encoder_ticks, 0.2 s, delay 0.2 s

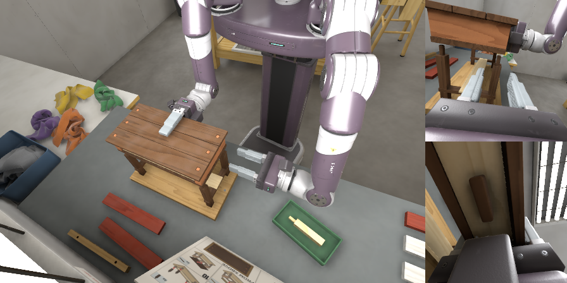R joints -23 47 50 78 13 -85 -91, 584 -24 200, 99 17 -1, 1 1 100, 65. L joints 24 91 4 65 -103 -96 -160, 506 148 131, 17 -99 2, -99 -17 0, 46. Torso joints 845. Base. Camera 772 357 680, -41 -45 -79, -60 79 -14
1788,2588,2615,2938,2200,1077,1010,65,2317,3078,2089,2788,878,957,228,46,845,0,0,2048

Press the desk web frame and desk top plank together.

1788,2591,2616,2935,2200,1072,1012,25,2346,3009,2097,2840,849,952,232,46,845,0,0,2048
